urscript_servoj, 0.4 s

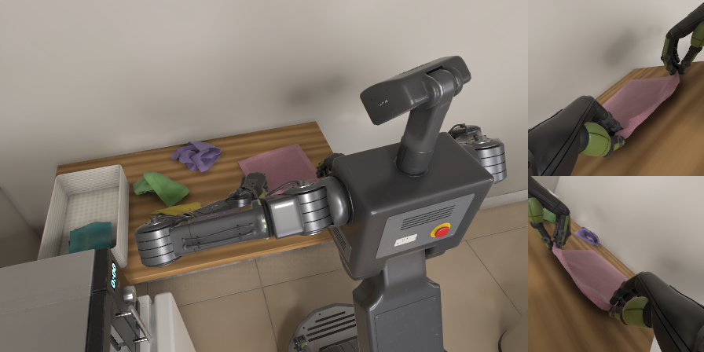R joints 55 38 -94 131 -6 -65 84, 382 8 932, 29 29 -91, 82 41 40, 1, tips 14 46 125, 21 64 125, 4 60 127, -12 53 122, -28 56 109. L joints 49 84 -88 132 -15 -22 93, 382 219 933, 30 -29 -91, -84 38 -40, 0, tips 14 -38 125, 19 -53 126, 3 -50 126, -13 -47 122, -28 -49 109. Torso joints 477. Base. Camera -444 442 1863, 68 -19 -71, -29 -95 -3
servoj([0.9514, 0.6664, -1.6440, 2.2939, -0.1046, -1.1277, 1.4581]) # right
rq_move(252) # right
set_thumb([0.014, 0.046, 0.125]) # right
set_index([0.021, 0.064, 0.125]) # right
set_middle([0.004, 0.060, 0.127]) # right
set_ring([-0.012, 0.053, 0.122]) # right
set_little([-0.028, 0.056, 0.109]) # right
servoj([0.8477, 1.4682, -1.5388, 2.3114, -0.2700, -0.3770, 1.6216]) # left
rq_move(255) # left
set_thumb([0.014, -0.038, 0.125]) # left
set_index([0.019, -0.053, 0.126]) # left
set_middle([0.003, -0.050, 0.126]) # left
set_ring([-0.013, -0.047, 0.122]) # left
set_little([-0.028, -0.049, 0.109]) # left
set_torso([0.477])
set_base([0.000, 0.000, 0.0000])

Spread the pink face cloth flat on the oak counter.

servoj([0.8978, 0.6737, -1.6770, 2.3161, -0.1960, -1.1370, 1.4812]) # right
rq_move(254) # right
set_thumb([0.017, 0.067, 0.116]) # right
set_index([0.020, 0.054, 0.122]) # right
set_middle([0.005, 0.049, 0.123]) # right
servoj([0.7634, 1.4892, -1.5341, 2.3242, -0.4865, -0.3753, 1.7827]) # left
set_thumb([0.018, -0.062, 0.115]) # left
set_index([0.019, -0.038, 0.120]) # left
set_middle([0.004, -0.040, 0.122]) # left
set_base([0.000, 0.000, 0.0001])
